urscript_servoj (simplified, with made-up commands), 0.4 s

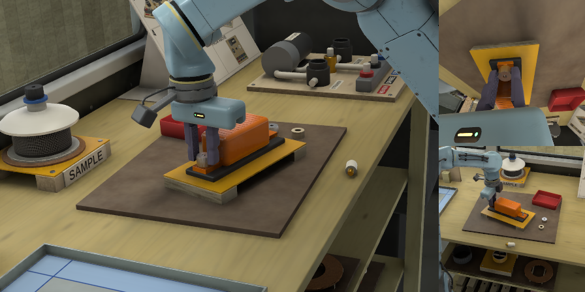R joints -27 33 -48 96 6 74 48, 564 -47 926, 0 0 -100, 99 -13 0, 23. Torso joints 395. Camera 96 807 1331, 42 -83 -38, -90 -43 -6
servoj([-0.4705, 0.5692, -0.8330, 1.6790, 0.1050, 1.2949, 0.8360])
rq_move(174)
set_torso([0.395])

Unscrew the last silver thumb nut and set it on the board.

servoj([-0.4516, 0.5592, -0.7983, 1.6745, 0.0838, 1.2885, 0.7648])
rq_move(121)
